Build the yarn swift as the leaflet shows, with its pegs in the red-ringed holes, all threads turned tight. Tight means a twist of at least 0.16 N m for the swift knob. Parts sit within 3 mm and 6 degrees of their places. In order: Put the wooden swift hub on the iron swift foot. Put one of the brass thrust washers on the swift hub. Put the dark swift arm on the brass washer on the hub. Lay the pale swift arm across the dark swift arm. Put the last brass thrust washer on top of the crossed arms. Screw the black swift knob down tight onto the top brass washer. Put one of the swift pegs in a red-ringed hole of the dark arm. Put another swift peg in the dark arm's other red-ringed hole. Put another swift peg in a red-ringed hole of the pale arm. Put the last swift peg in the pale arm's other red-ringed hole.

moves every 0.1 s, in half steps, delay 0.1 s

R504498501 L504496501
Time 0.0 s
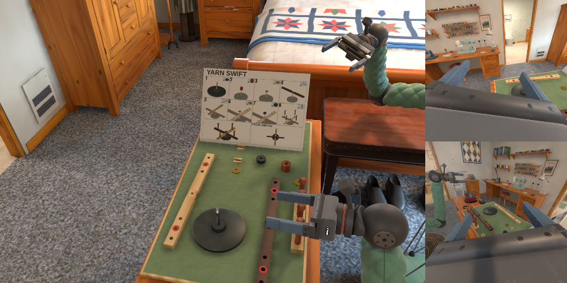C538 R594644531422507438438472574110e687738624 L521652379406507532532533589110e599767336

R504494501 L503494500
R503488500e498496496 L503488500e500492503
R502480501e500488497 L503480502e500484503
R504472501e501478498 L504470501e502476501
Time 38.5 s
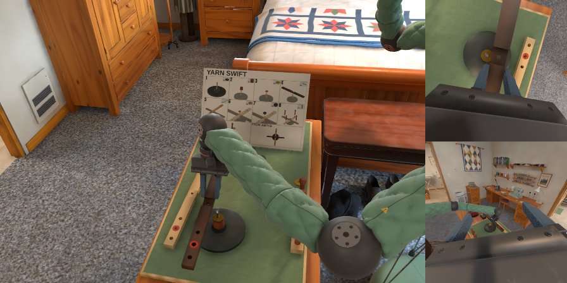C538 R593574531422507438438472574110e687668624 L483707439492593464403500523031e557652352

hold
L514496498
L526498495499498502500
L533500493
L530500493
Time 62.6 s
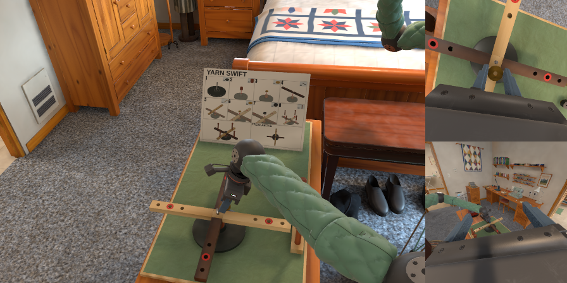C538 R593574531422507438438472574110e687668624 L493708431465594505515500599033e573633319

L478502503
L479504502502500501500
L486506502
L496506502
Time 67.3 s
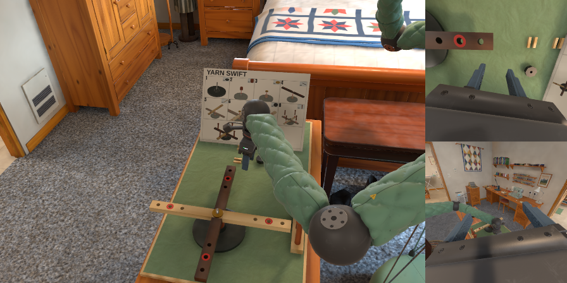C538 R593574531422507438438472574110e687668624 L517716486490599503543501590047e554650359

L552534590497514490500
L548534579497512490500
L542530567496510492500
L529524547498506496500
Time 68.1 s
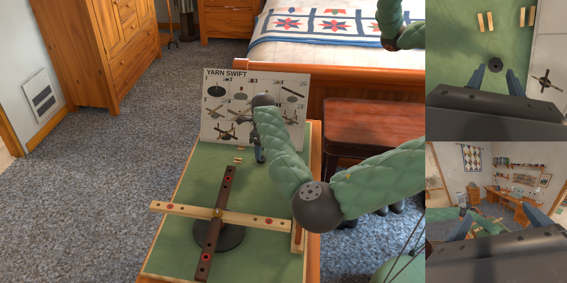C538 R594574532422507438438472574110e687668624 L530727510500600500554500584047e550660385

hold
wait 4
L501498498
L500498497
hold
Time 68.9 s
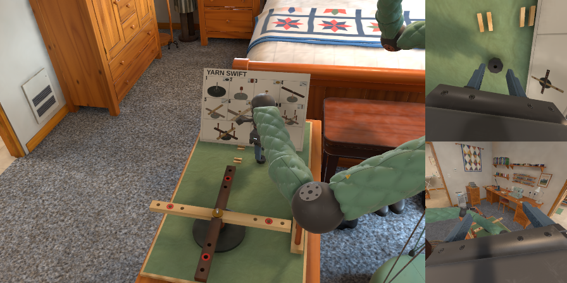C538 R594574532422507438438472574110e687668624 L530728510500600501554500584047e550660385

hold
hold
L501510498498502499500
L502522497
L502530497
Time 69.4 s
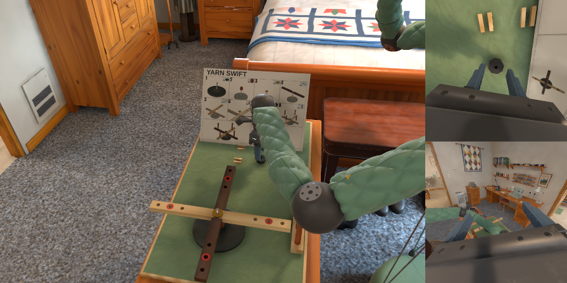C538 R594574532422507438438472574110e687668624 L530729510500600500554500584047e551661385

L501528498
L501520498500502500500
L501510498
hold
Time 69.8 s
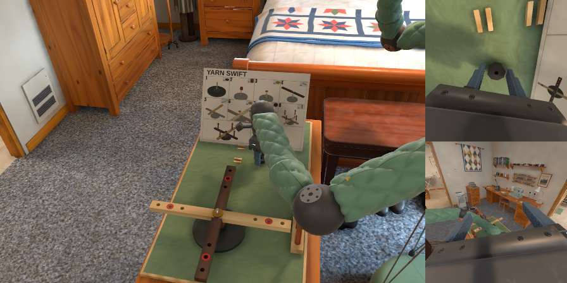C538 R594574532422507438438472574110e687668624 L530735510501600500555500584047e552663386

hold
L501496498500500500474
hold
hold
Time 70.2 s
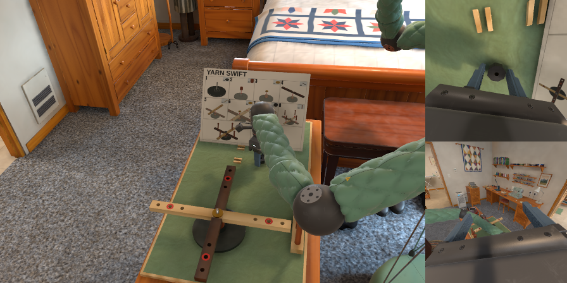C538 R594574532422507438438472574110e687668624 L530736509501600500555500583047e552663386

hold
hold
hold
L499484492500498500500
L493470480500494500500
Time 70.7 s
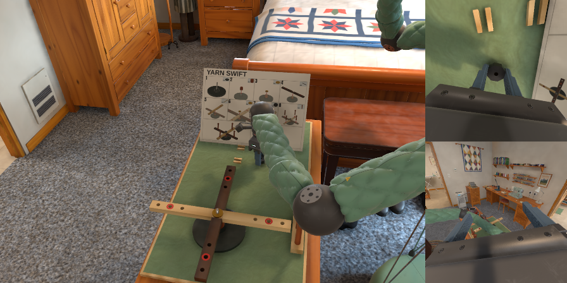C538 R594574532422507438438472574110e687668624 L530736509501600500555500583034e552663386

L481460456500492500500
L472458434500490500500
L463456419500488500500
L459458411500486500500e504468435
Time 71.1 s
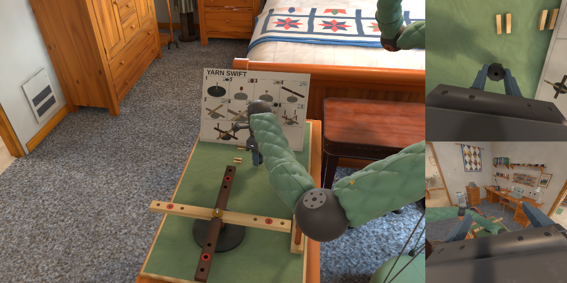C538 R594574532422507438438472574110e687668624 L526729501501600500550500586034e552659377

L460462410500486500500
L460464410500486500500
L460466410500486500500
L459466411500486500500
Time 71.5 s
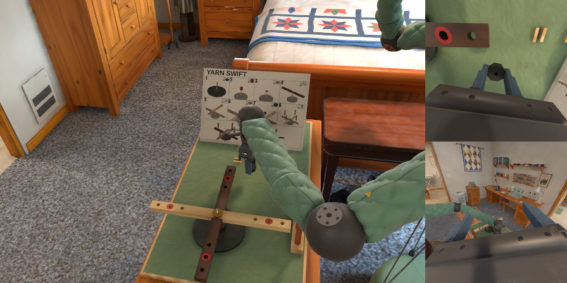C538 R594574531422507438438472574110e687668624 L517721481501600500541500591034e554652360

L459466409498486499500
L459466409498486499500
L459468409500486500500
L460470410500486500500
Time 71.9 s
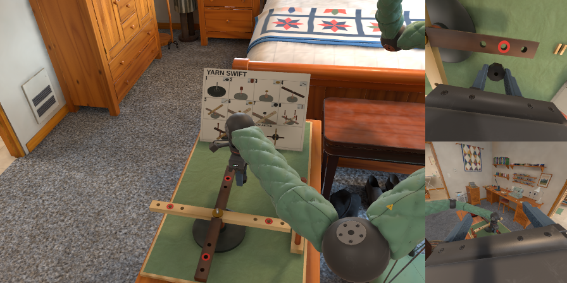C538 R593574531422507438438472574110e687668624 L508714461501600500531500595034e558646346

L459470409499486502500e517474458
L460472410499488502500e515474464
L467478425500490500500e512478471
L473482437500490500500e509488482
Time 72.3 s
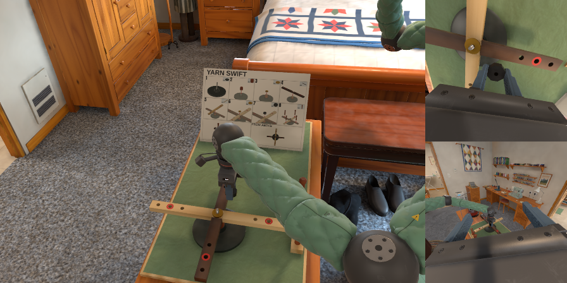C538 R593574531422507438438472574110e687668624 L499709441501600500522500598034e564639333

L481488458
L489494472497496500500
L495500486
L499500494500498500500
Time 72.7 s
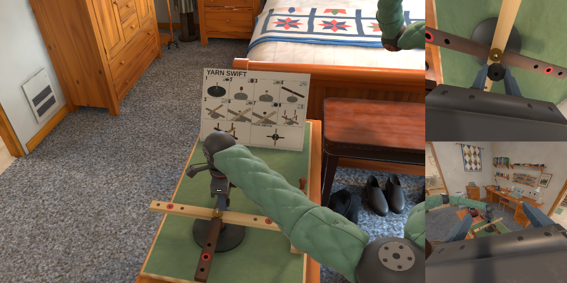C538 R593574531422507438438472574110e687668624 L494707431501600500517500599034e567636328

hold
hold
hold
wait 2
L504496501
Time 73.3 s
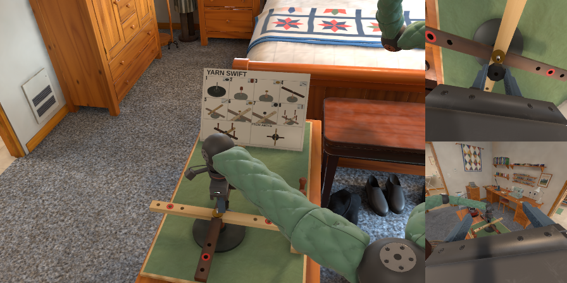C538 R593574531422507438438472574110e687668624 L493707430501600500516500599034e567636328

L506496502
hold
hold
L502496501
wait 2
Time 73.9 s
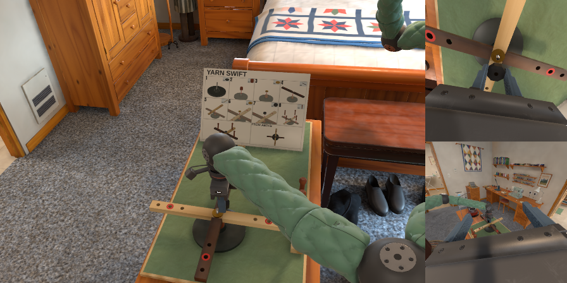C538 R593574531422507438438472574110e687668624 L493707430501600500516500599034e567636328

hold
hold
L493496502
L483498502
L482502504
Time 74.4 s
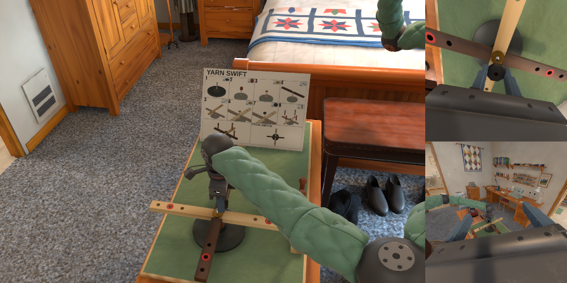C538 R594574531422507438438472574110e687668624 L492707430501600500516500599034e566636328

L486506502
L492506501
L497506500
L502506501
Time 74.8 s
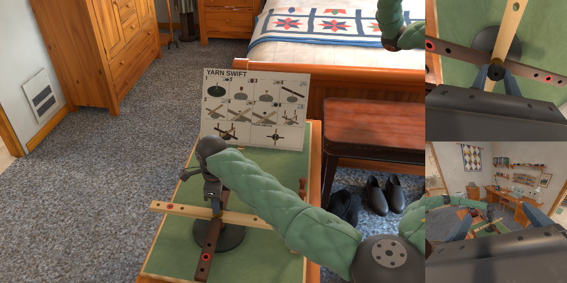C538 R593574531422507438438472574110e687668624 L489709431501600500516500599034e565637331

L504506501
hold
hold
hold
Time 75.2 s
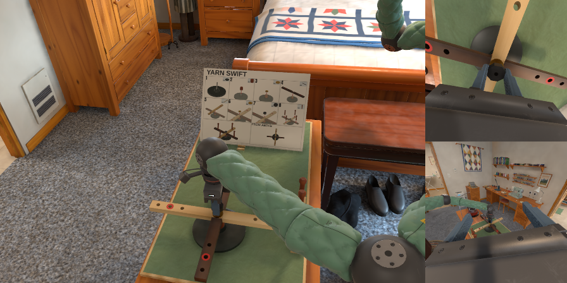C538 R593574531422507438438472574110e687668624 L489711431501600500516500599034e565638331

L503502500
L503506500
L502506501
L504504501
hold
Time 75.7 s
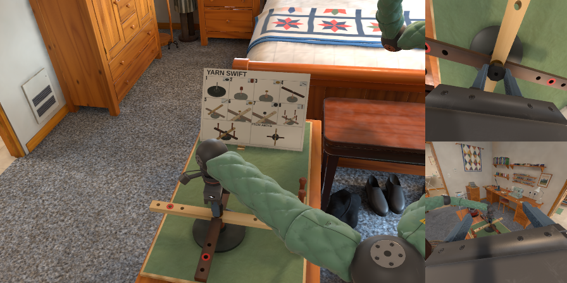C538 R593574531422507438438472574110e687668624 L489712431501600500516500599034e565639331

hold
L504500501500530500500
L503500500500564500500
L503500500500588500500
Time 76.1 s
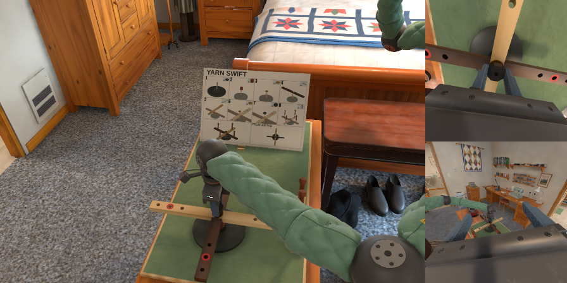C538 R593574531422507438438472574110e687668624 L489712431501600500530500595034e565639331

L503500500502600501500
L503500500503606500500
L503500500503606500500e490496513
L503500500503610500500
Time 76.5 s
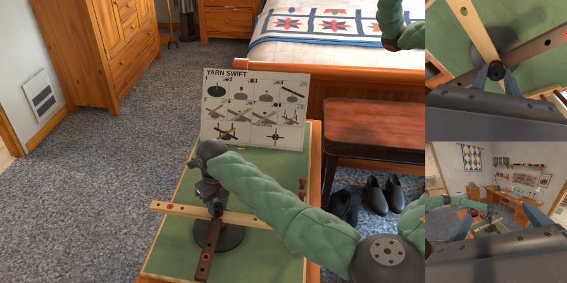C538 R594574532422507438438472574110e687668624 L489713431501600499586500551034e565638331

L503500500503608500500
L503500500504608498500
L503500500504610498500
L503500500502606497500
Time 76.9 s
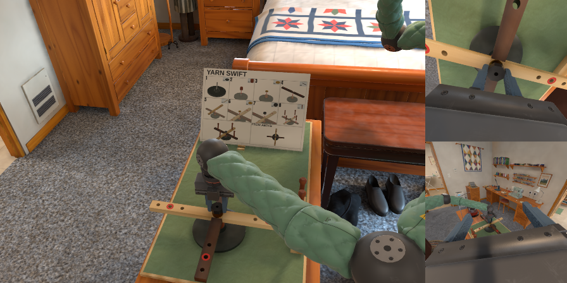C538 R593574531422507438438472574110e687668624 L489713431500600499596499473034e565636331

L503500500502608497500
L503500500502606497500e489496514
L503500500502608497500
L502500501501606498500
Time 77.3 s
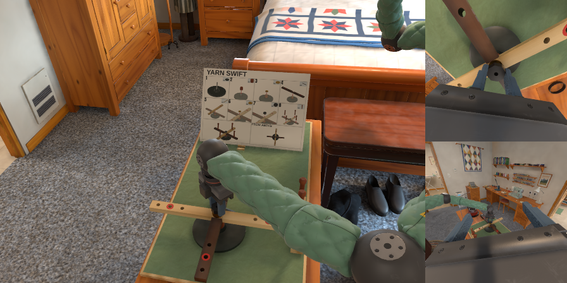C538 R593574531422507438438472574110e687668624 L489713431500600500549499413034e564635331

L502500501501608498500
L502500501501608498500
L502500501502606497500
L502500501502588497500
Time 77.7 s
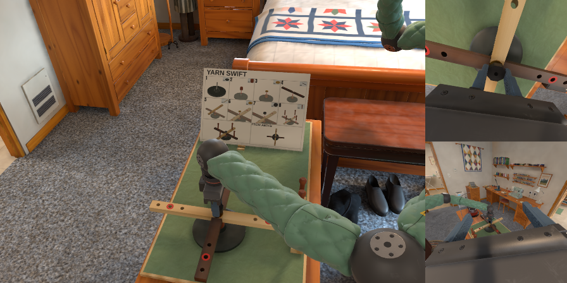C538 R593574531422507438438472574110e687668624 L489713431500600500472500404034e564634331

L502500501501572498500
L502500501501542498500
hold
hold
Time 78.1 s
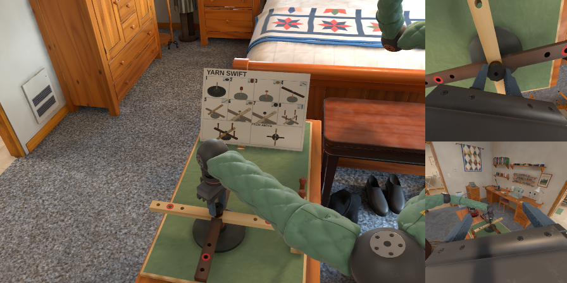C538 R593574531422507438438472574110e687668624 L489713431500600499435500424034e564634331

hold
L503496500500500500500
hold
hold
hold
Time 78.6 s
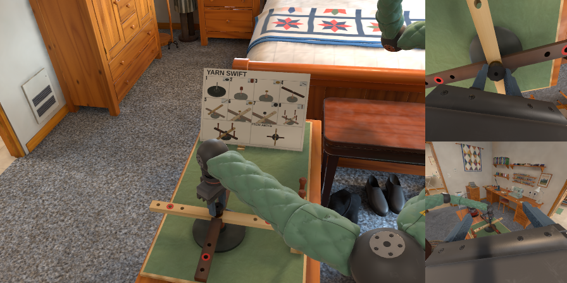C538 R593574532422507438438472574110e687668624 L489713431500600499435500424034e564634331

L504494501
hold
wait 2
L504496501500500500510
hold
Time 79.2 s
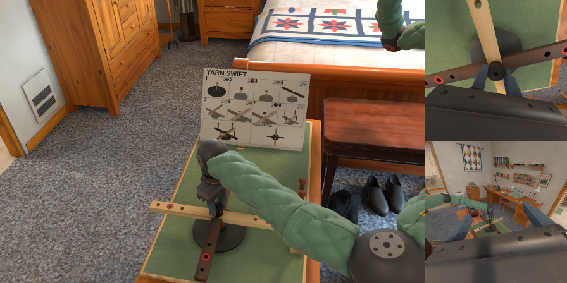C538 R593574531422507438438472574110e687668624 L489713431500600499435500424034e564634331

hold
L503496500
L503496500500492500500
L502500501501466498500
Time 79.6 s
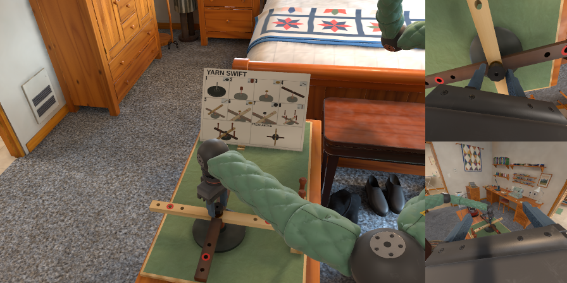C538 R594574531422507438438472574110e687668624 L489713431500600500435500424044e564634331

L500502500501436498500
L500500500498410499500
L503496500497394500500
L504494501499392502500
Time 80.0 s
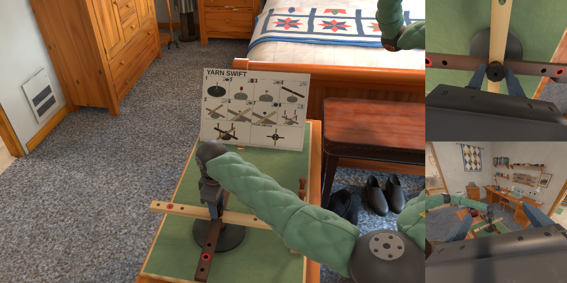C538 R593574531422507438438472574110e687668624 L488713431501600500473500404044e564635331

L504494501499390502500
L503496500500390500500e492506514
L502496501500390500500
L502494501499390502500
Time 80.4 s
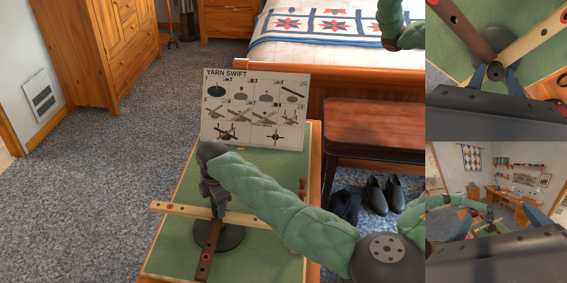C538 R594574531422507438438472574110e687668624 L489713431501600500552499414044e564636331

L504496501497390500500
L503496500498388499500
L503496500500388500500
L503494500499390502500
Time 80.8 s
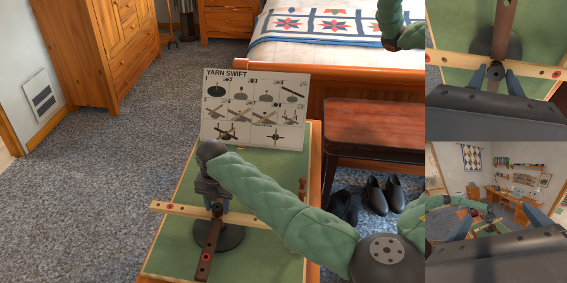C538 R593574531422507438438472574110e687668624 L489713431502600500598498480044e565637331

L504496501497392500500
L503496502497390500500e494510515
L503496502499388502500
L503496500499390502500
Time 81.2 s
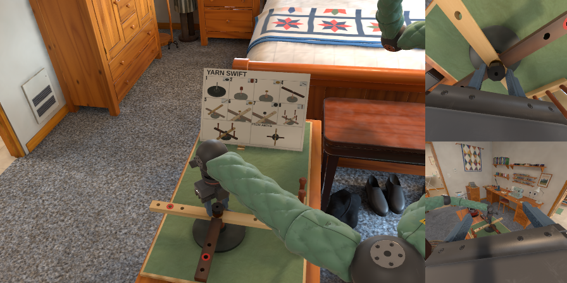C538 R593574531422507438438472574110e687668624 L489713431501600500581499559044e565639331

L503496500498390499500
L503496500500388500500
L503496502499390502500e492508514
L504496501497388500500
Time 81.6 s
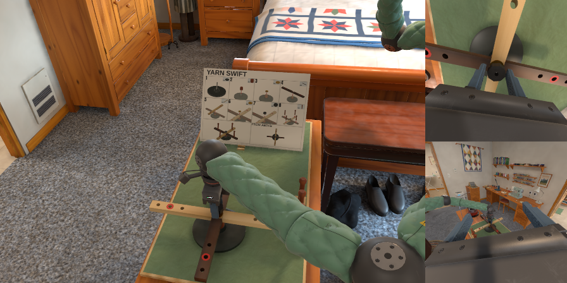C538 R593574531422507438438472574110e687668624 L489713431501600500512500599044e566640331

L502494501497392500500
L502496501500390500500
L503498500500390500500
L503498500497390500500
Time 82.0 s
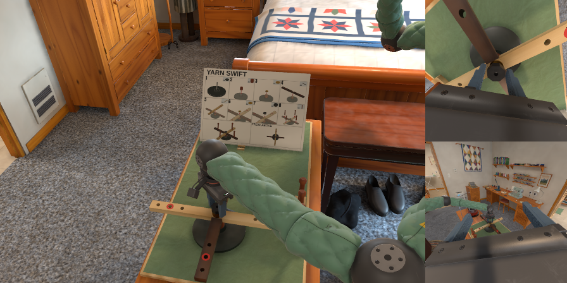C538 R593574532422507438438472574110e687668624 L489713431501600500435501576044e566641331

L504496501497394500500
L504496501500410500500
L503496500500434500500
L502494501500462500500
